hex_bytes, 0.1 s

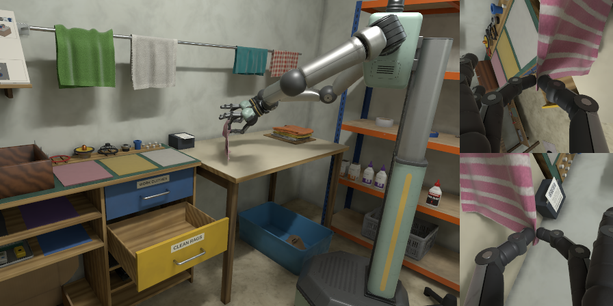R 23 328 1770, -79 62 -1, -62 -79 0, 0, tips 0 -11 144, 23 88 141, 0 7 146, -23 84 142. L 25 329 1505, -78 62 9, 63 78 1, 0, tips 0 11 144, 23 -78 145, 0 -7 145, -23 -78 145. Base. Camera 1286, 2 29 96, 100 -6 0

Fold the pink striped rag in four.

80C82A7E48267F77F6FFF8008008008008008008008008008008008008038038037C07EA7E8FFF800800800800800800800800800800800800800800800
